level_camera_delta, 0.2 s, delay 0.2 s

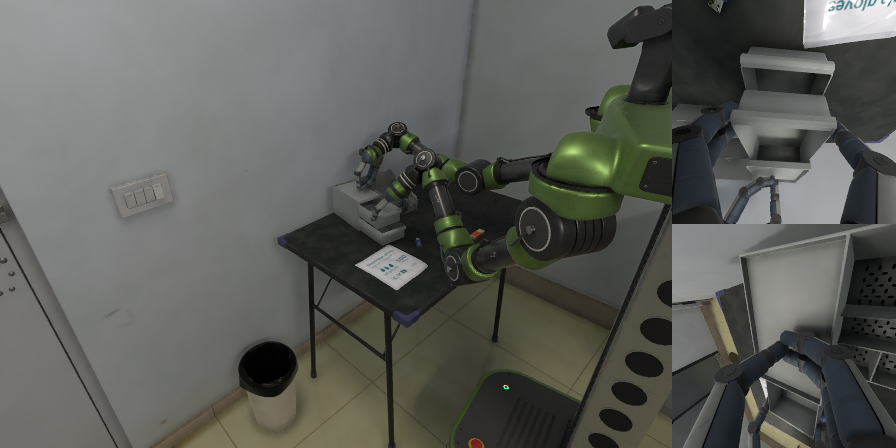R 69 614 1354, -43 86 -27, 70 51 51, 0, tips 0 -4 144, 12 5 146, -12 5 146. L 154 650 1194, -24 89 38, -86 -1 -52, 96, tips 0 56 146, 12 -57 147, -12 -56 147. Camera 1486, -2 50 87, 100 4 0

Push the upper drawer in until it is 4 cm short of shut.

R500507500t500500500i500499500m500499500 L500500500500500500485t500490501i500510501m500511501
